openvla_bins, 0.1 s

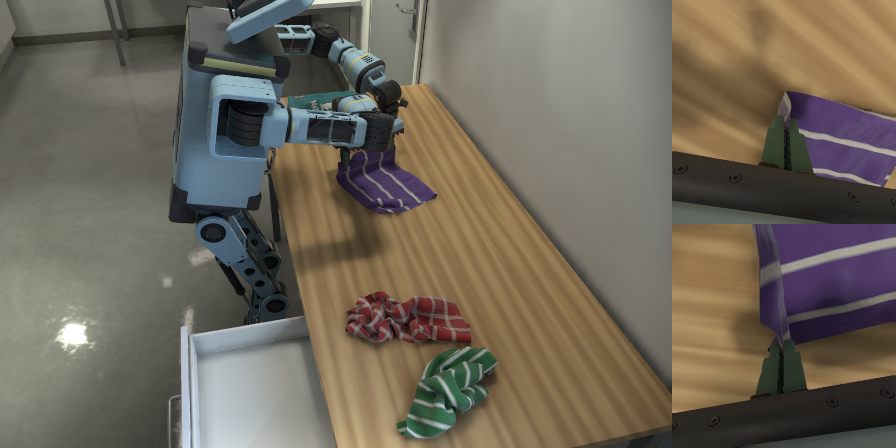R 30 -206 1873, 1 76 65, 54 54 -64, 3. L 188 -271 1945, 10 75 66, 54 52 -67, 3. Base. Camera 1893, 0 -77 -64

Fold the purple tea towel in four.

132 129 120 128 128 128 0 133 129 119 128 131 125 8 128 128 128
